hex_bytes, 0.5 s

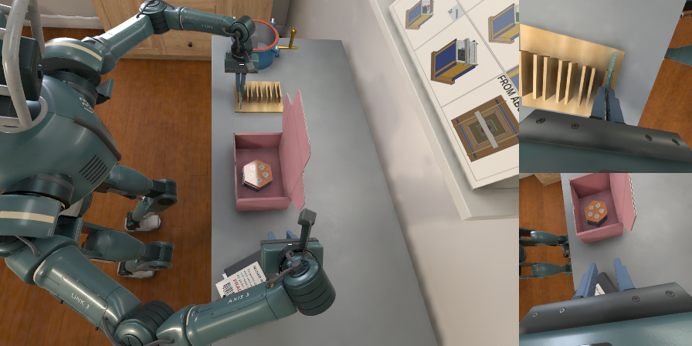R 107 604 160, -5 82 57, 100 1 8, 31. L 5 751 738, 0 99 -17, -100 -1 -8, 4. Base. Camera 795, 9 88 46, 100 -10 0

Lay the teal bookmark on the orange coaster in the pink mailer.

800800800800800800B8A8CB8014EB81080C807F49800800800
